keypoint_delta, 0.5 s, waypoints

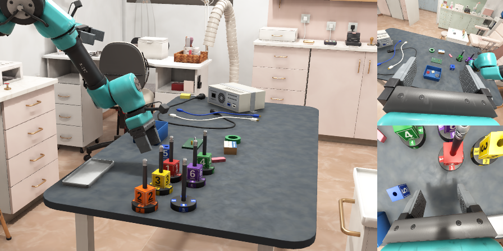R -108 473 1365, 40 91 -12, -27 -1 -96, 70. L -333 180 1697, 97 22 -14, -14 2 -99, 94. Camera 563, 1 29 96, 100 -3 0

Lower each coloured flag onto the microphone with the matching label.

R514513623490501517515501512 L500500500
